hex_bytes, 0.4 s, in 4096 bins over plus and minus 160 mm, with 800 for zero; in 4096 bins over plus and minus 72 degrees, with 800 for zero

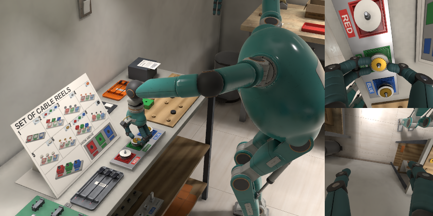R 309 784 2312, 0 100 0, -25 0 -97, 126, tips 0 -75 146, 12 74 147, -12 74 147. L -100 1025 1407, -1 100 0, -75 0 66, 30, tips 0 25 130, 12 -23 131, -12 -22 131. Base. Camera 1058, 0 53 85, 100 0 0

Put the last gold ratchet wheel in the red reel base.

80080080080080080000080080080080080080080080080065288C7B6800800800C31800800800800800800800800800800800800
